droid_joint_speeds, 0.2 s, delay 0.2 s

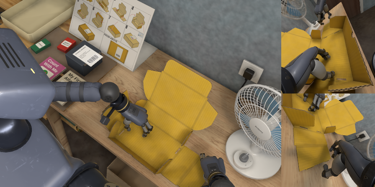R joints 39 68 -78 101 57 -14 -7, 477 -287 25, 21 -2 -98, 66 74 13, 34, tips 15 13 110, 15 80 111, 6 44 74, -10 40 66, -21 39 59. L joints 29 27 -56 97 49 -56 -18, 452 22 18, 1 0 -100, -39 92 0, 50, tips 15 -15 125, 24 -79 126, 6 -79 125, -10 -40 66, -22 -39 60. Torso joints 735. Base. Camera -30 -393 1116, 46 38 -80, 64 -77 1

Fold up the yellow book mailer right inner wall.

[-0.02, -0.06, -0.03, -0.09, 0.00, 0.05, -0.02, 0.64, 0.000, 0.000, 0.000, 0.000, 0.000, 0.000, 0.000, 0.000, 0.000, 0.000, 0.000, 0.000, 0.000, 0.000, 0.000, 0.00, 0.00, 0.00, -0.01, 0.01, 0.00, -0.01, 0.51, 0.000, 0.000, 0.000, 0.000, 0.000, 0.000, 0.000, 0.000, 0.000, 0.000, 0.000, 0.000, 0.000, 0.000, 0.000, 0.000, 0.000, 0.000, 0.00]
